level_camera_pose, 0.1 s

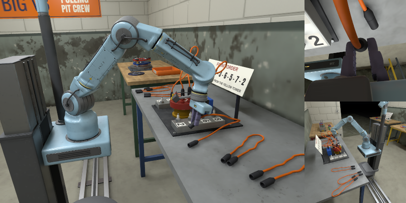R 160 353 761, -17 98 -8, 29 -2 -96, 18. Base. Camera 1297, -1 33 94, 100 3 0
R540588440483598492529498404018 B500500500

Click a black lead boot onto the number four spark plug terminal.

R538585448505600499528498404000
